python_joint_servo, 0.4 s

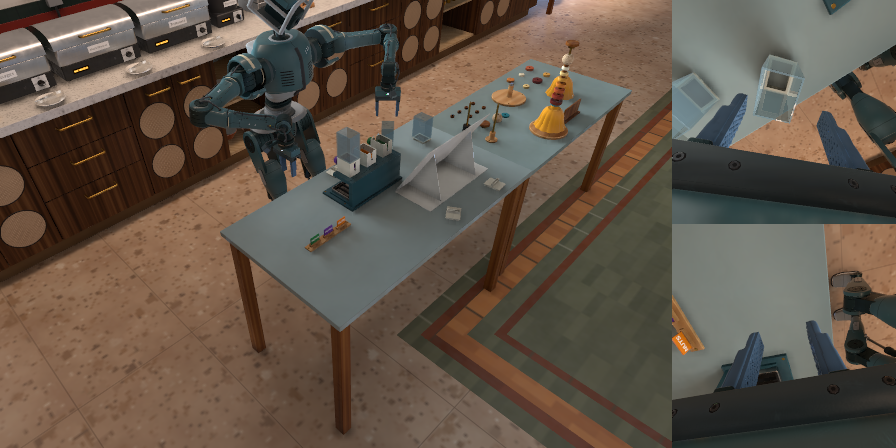R joints 94 69 -104 118 86 -80 -41, 389 -303 181, 1 0 -100, -100 1 -1, 48. L joints 91 68 -98 119 87 -83 3, 387 286 194, 1 -1 -100, -75 -67 0, 77. Torso joints 440. Base. Camera 1735 -1332 1362, -55 52 -66, 70 71 -2
right.servo_j([1.647, 1.213, -1.820, 2.062, 1.502, -1.395, -0.711])
right.gripper.move(0.048)
left.servo_j([1.591, 1.188, -1.707, 2.083, 1.520, -1.450, 0.055])
left.gripper.move(0.077)
torso.move(0.440)
base.move(0.000, 0.000, 0.000)

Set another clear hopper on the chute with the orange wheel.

left.servo_j([1.529, 1.211, -1.734, 2.059, 1.473, -1.392, -0.012])
